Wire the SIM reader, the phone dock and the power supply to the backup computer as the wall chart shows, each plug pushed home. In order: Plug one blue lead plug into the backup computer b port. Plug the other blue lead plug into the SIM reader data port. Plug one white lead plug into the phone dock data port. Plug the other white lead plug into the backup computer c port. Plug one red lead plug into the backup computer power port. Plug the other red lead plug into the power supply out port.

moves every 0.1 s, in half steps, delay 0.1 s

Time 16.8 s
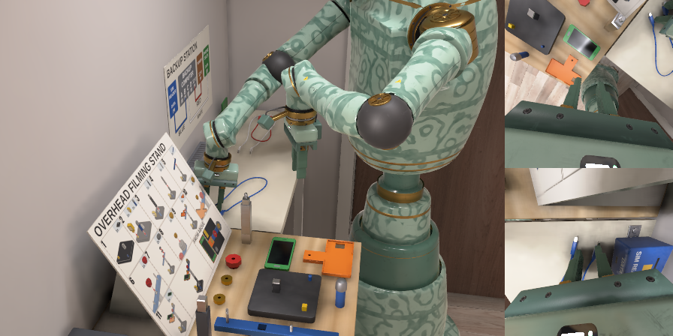C528 R468709581487599499401487496023e512632639 L521663545500600500480500598029e553602480

R484504510500508498500
R486506510498506500500
R489510508498506500500
R491512507498506500500
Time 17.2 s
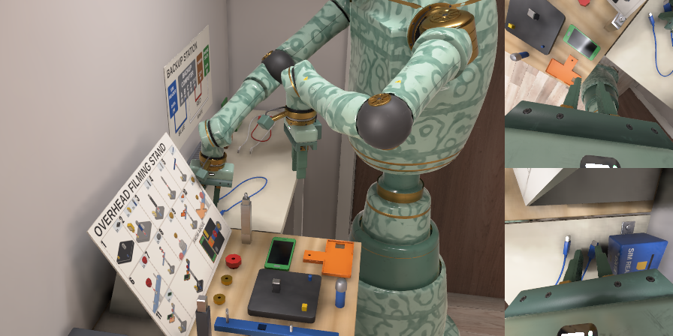C528 R464709583487599499401487501024e512631638 L521663545500600500480500598029e553602480

R495510503486502500500
R498504502474498500500
R499502504465496501500
R500500502465496503500
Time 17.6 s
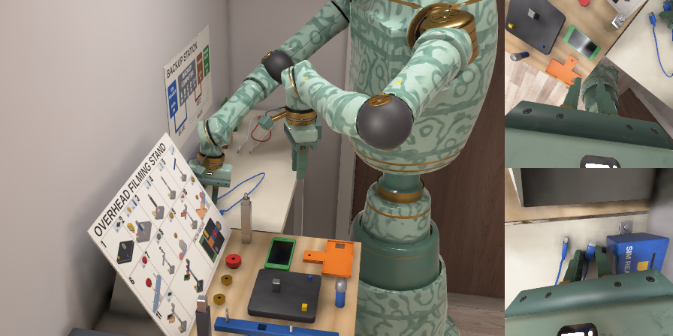C528 R463711583487598488401487504023e512633643 L521663545500600500480500598029e553602480

R500500502477498503500
R502498500
hold
hold
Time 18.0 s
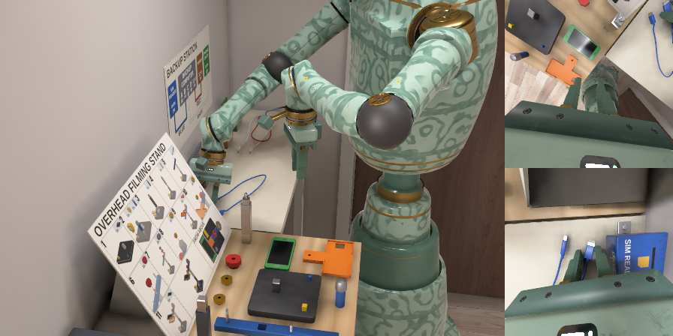C528 R463711583486596474401486504023e512636653 L521663545500600500480500598029e553602480

R500500500
hold
R500500500500500498497
R500500500499500494496
R500502500499502492497
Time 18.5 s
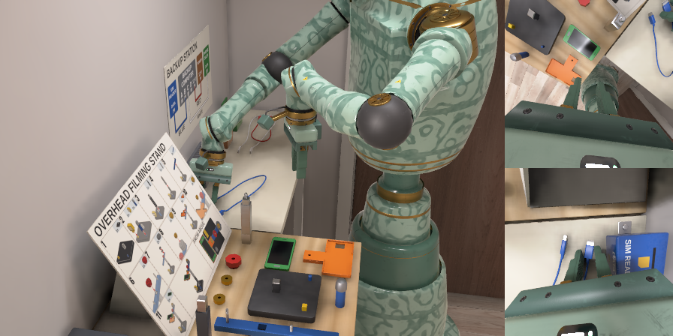C528 R463711583486596475401487504020e512636653 L521663545500600500480500598029e553602480

R500502500499504492500
R500502500499508492497
R500502500499518492500
R498502500499528492497
